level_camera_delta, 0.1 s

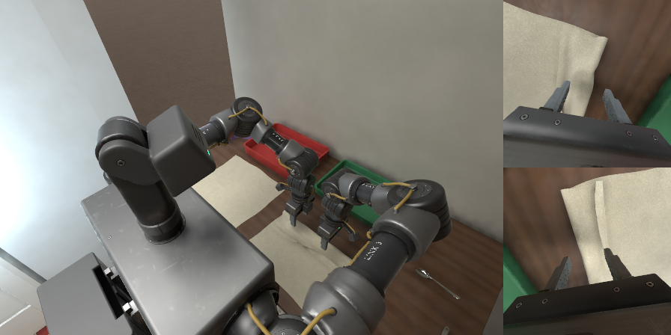R 202 861 511, 0 100 0, -73 0 -68, 62. L 107 861 614, 0 100 0, 73 0 68, 62. Base. Camera 1755, -6 68 73, 100 9 0

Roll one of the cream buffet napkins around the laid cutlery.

R495514500500500500500 L502513494500500500500 B500500500
